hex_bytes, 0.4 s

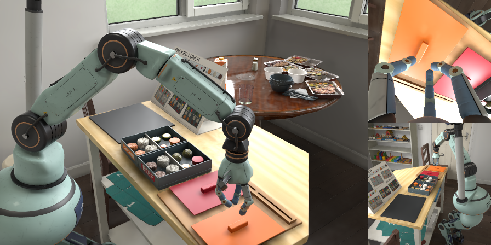R 137 666 815, 0 100 -1, -51 1 86, 26, tips 0 -40 147, 10 5 147, -10 6 147. Base. Camera 752, 0 45 89, 100 0 0

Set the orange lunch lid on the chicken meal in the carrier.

8107388C17F17F47E1D18800800800800800800800800800800800800
